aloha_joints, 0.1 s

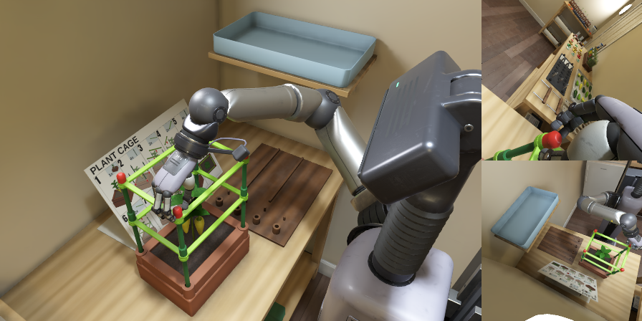R joints 116 35 96 99 -58 -68 -11, 424 56 1139, 1 3 -100, 19 98 3, 23, tips 13 21 105, 20 57 105, 5 58 105, -8 34 55. Torso joints 736. Base. Camera 87 392 1657, 39 -65 -65, -85 -52 1
[2.027, 0.606, 1.668, 1.726, -1.019, -1.182, -0.186, 0.29, 0.013, 0.021, 0.105, 0.020, 0.057, 0.105, 0.005, 0.058, 0.105, -0.008, 0.034, 0.055, 0.736, 0.000, 0.000, 0.000]

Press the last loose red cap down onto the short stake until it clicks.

[2.038, 0.599, 1.674, 1.707, -1.007, -1.197, -0.188, 0.29, 0.013, 0.022, 0.105, 0.020, 0.057, 0.105, 0.005, 0.058, 0.105, -0.008, 0.034, 0.055, 0.736, 0.000, 0.000, 0.000]
